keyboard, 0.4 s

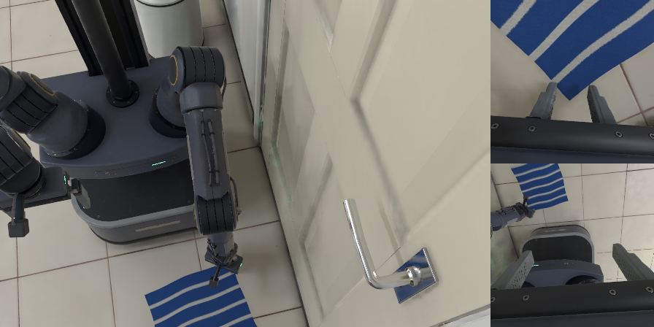R -360 872 319, 0 100 0, -98 0 -22, 110. L -66 1600 384, 0 100 0, -92 -1 40, 42. Camera 1645, 0 90 43, 100 0 0

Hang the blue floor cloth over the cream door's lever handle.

L> a1 f28 s2
